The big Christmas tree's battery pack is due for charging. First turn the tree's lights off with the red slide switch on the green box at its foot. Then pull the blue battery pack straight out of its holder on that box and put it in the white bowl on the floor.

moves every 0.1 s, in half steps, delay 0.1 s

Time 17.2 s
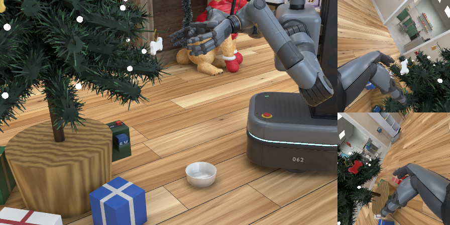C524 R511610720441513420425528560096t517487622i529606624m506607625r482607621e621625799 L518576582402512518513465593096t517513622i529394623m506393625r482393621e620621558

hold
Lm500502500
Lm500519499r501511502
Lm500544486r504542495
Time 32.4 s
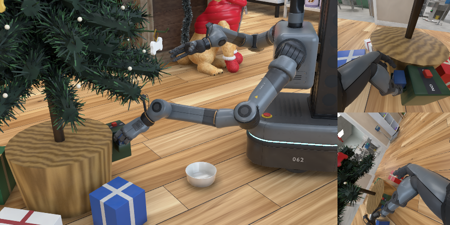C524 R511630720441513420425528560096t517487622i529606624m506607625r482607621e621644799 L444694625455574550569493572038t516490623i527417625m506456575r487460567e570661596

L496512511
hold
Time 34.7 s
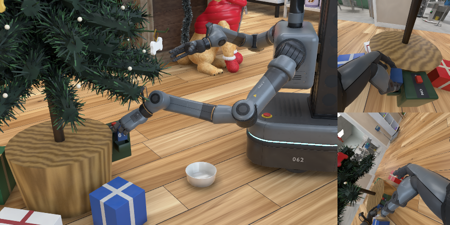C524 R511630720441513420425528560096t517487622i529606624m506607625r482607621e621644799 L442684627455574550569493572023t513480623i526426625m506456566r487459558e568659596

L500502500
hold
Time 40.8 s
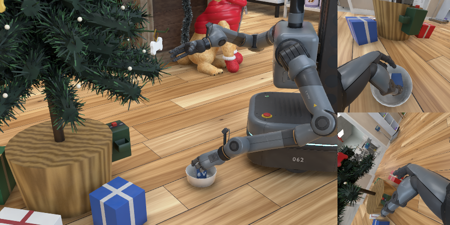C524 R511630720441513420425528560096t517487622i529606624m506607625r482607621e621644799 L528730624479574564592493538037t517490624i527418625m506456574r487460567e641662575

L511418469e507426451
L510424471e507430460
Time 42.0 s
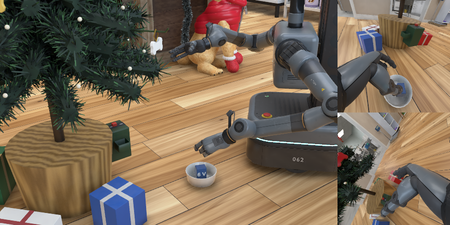C524 R511630720441513420425528560096t517487622i529606624m506607625r482607621e621644799 L531707615479574564592493538036t517490624i527418625m506456575r487460567e643641562

hold
hold
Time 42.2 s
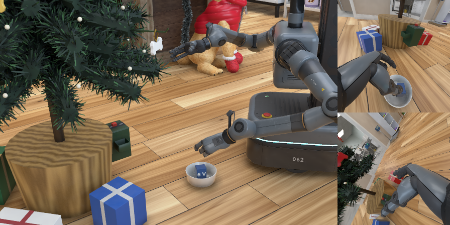C524 R511630720441513420425528560096t517487622i529606624m506607625r482607621e621644799 L531707615479574564592493538036t517490624i527418625m506456575r487460567e643641562

hold
hold
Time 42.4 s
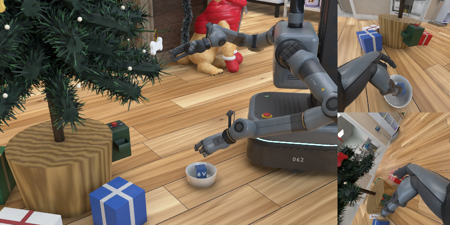C524 R511630720441513420425528560096t517487622i529606624m506607625r482607621e621644799 L531707615479574564592493538036t517490624i527418625m506456575r487460567e643641562

done
